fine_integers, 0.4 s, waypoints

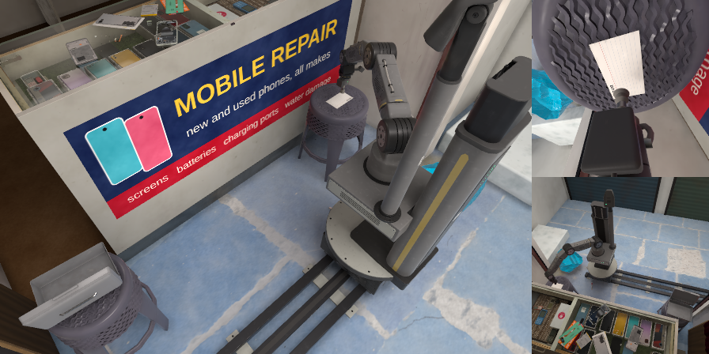R 555 -361 500, 0 0 -100, 100 -1 0, 40. Base. Camera -296 890 1638, 48 -41 -78, -66 -75 -1
55537,-36062,49957,-22282,-22088,-4,4000,0,0,0

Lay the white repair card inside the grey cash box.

55984,-35742,44943,-22238,-22192,7,4000,1,0,-1
